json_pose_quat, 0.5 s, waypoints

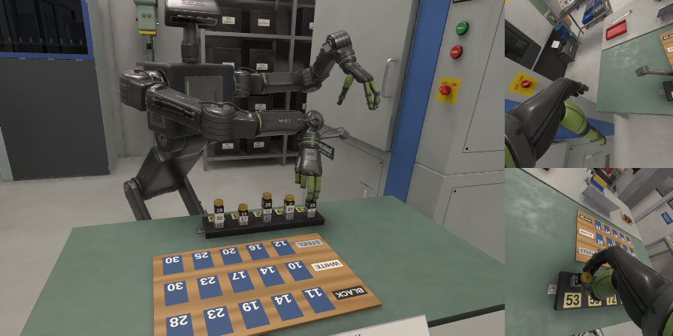R 537 60 93, 0 0 -100, 62 -79 0, 19, tips 11 29 124, 23 63 125, 6 63 125, -10 43 56, -22 41 51. L 501 331 336, 0 0 -100, -100 0 0, 96, tips 15 12 123, 21 -106 124, 4 -106 125, -13 -107 122, -28 -104 102. Base. Camera 994 -674 480, -65 68 -34, 71 70 3
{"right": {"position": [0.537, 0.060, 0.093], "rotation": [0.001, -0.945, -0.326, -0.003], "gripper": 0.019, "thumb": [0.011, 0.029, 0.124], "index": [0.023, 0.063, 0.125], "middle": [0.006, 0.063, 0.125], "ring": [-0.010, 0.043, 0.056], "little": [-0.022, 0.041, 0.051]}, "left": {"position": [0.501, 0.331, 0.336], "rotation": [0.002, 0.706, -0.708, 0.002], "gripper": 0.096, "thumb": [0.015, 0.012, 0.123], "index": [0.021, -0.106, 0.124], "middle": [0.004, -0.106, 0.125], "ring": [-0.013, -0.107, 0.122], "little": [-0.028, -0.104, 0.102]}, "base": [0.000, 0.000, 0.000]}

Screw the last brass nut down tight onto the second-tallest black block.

{"right": {"position": [0.539, 0.060, 0.094], "rotation": [-0.002, -0.822, -0.569, -0.001], "gripper": 0.036, "thumb": [0.014, 0.021, 0.124], "index": [0.023, 0.071, 0.125], "middle": [0.006, 0.072, 0.124], "ring": [-0.010, 0.041, 0.060], "little": [-0.021, 0.040, 0.056]}, "left": {"position": [0.501, 0.329, 0.336], "rotation": [0.001, 0.706, -0.708, 0.001]}}
